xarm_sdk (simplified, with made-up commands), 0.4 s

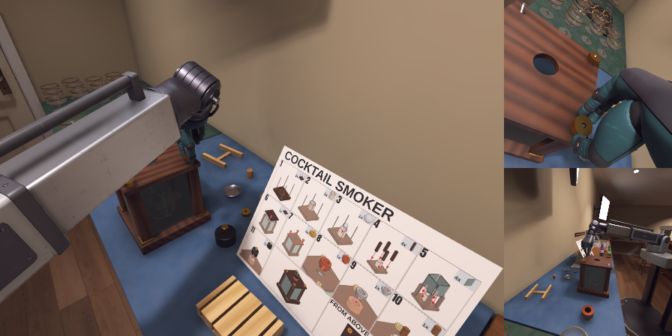R 750 213 1082, 0 -1 -100, 44 90 -1, 22, tips 15 28 122, 24 66 123, 6 65 122, -8 32 77, -18 32 70. Base. Camera 366 -294 1457, 65 52 -56, 61 -79 -2
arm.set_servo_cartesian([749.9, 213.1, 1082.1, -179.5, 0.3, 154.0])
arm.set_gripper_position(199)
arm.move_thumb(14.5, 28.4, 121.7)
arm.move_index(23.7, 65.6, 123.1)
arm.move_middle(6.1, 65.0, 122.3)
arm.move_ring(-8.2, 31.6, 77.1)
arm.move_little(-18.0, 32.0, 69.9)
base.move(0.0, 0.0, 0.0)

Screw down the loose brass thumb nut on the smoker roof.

arm.set_servo_cartesian([749.9, 213.5, 1082.7, -180.0, 0.0, 108.7])
arm.set_gripper_position(47)
arm.move_thumb(17.1, 46.1, 115.4)
arm.move_index(22.5, 56.4, 120.7)
arm.move_middle(6.2, 57.9, 119.8)
arm.move_ring(-8.0, 30.0, 70.5)
arm.move_little(-15.9, 30.6, 62.8)
base.move(-0.1, -0.1, 0.0)
